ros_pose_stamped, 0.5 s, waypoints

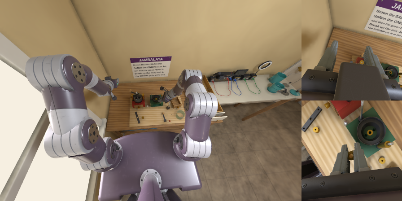R 495 -144 1041, 23 47 -85, 90 -43 0, 15. L 536 215 1297, 82 5 -57, 6 -100 0, 60. Base. Camera 12 -7 1840, 52 -5 -85, -10 -100 0
right_pose: {position: {x: 0.4945, y: -0.1435, z: 1.0415}, orientation: {x: -0.814, y: -0.514, z: -0.229, w: 0.143}}
right_gripper: {position: 0.0145}
left_pose: {position: {x: 0.5360, y: 0.2153, z: 1.2966}, orientation: {x: -0.886, y: -0.025, z: -0.463, w: 0.014}}
left_gripper: {position: 0.0600}
base: {forward: 0.0000, left: 0.0000, turn_left: 0.000}

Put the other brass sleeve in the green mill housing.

right_pose: {position: {x: 0.5668, y: -0.0807, z: 1.0981}, orientation: {x: -0.819, y: -0.507, z: -0.227, w: 0.142}}
right_gripper: {position: 0.0065}
left_pose: {position: {x: 0.5358, y: 0.2156, z: 1.2966}, orientation: {x: -0.886, y: -0.025, z: -0.463, w: 0.013}}
base: {forward: 0.0001, left: 0.0001, turn_left: 0.000}
